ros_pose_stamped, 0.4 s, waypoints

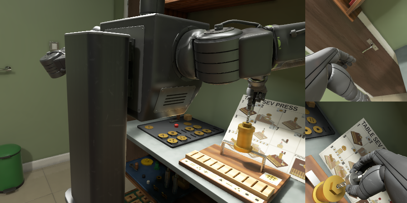R 504 -79 1111, -2 -1 -100, 95 32 -2, 21, tips 13 22 104, 21 55 105, 5 56 105, -8 34 50, -18 33 45. L 294 609 1241, 31 14 -94, -85 -40 -34, 81, tips 13 10 103, 18 -89 104, 3 -90 105, -11 -90 102, -24 -88 86. Base. Camera -291 -459 1304, 60 76 -24, 79 -61 6
right_pose: {position: {x: 0.5037, y: -0.0793, z: 1.1105}, orientation: {x: -0.583, y: -0.813, z: 0.008, w: 0.006}}
right_gripper: {position: 0.0207}
right_thumb: {thumb_x: 0.0128, thumb_y: 0.0221, thumb_z: 0.1043}
right_index: {index_x: 0.0206, index_y: 0.0550, index_z: 0.1054}
right_middle: {middle_x: 0.0055, middle_y: 0.0559, middle_z: 0.1050}
right_ring: {ring_x: -0.0081, ring_y: 0.0336, ring_z: 0.0498}
right_little: {little_x: -0.0176, little_y: 0.0329, little_z: 0.0445}
left_pose: {position: {x: 0.2941, y: 0.6092, z: 1.2405}, orientation: {x: -0.831, y: 0.530, z: -0.093, w: 0.144}}
left_gripper: {position: 0.0806}
left_thumb: {thumb_x: 0.0127, thumb_y: 0.0104, thumb_z: 0.1033}
left_index: {index_x: 0.0177, index_y: -0.0891, index_z: 0.1042}
left_middle: {middle_x: 0.0033, middle_y: -0.0896, middle_z: 0.1052}
left_ring: {ring_x: -0.0105, ring_y: -0.0901, ring_z: 0.1021}
left_little: {little_x: -0.0237, little_y: -0.0879, little_z: 0.0857}
base: {forward: 0.0000, left: 0.0000, turn_left: 0.000}

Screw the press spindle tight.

right_pose: {position: {x: 0.5060, y: -0.0801, z: 1.1072}, orientation: {x: -0.914, y: -0.406, z: 0.002, w: 0.000}}
right_gripper: {position: 0.0059}
right_thumb: {thumb_x: 0.0144, thumb_y: 0.0369, thumb_z: 0.1003}
right_index: {index_x: 0.0192, index_y: 0.0462, index_z: 0.1025}
right_middle: {middle_x: 0.0051, middle_y: 0.0485, middle_z: 0.1024}
right_ring: {ring_x: -0.0081, ring_y: 0.0346, ring_z: 0.0481}
right_little: {little_x: -0.0175, little_y: 0.0334, little_z: 0.0438}
left_pose: {position: {x: 0.2940, y: 0.6091, z: 1.2407}, orientation: {x: -0.831, y: 0.530, z: -0.093, w: 0.145}}
base: {forward: -0.0001, left: -0.0001, turn_left: 0.000}
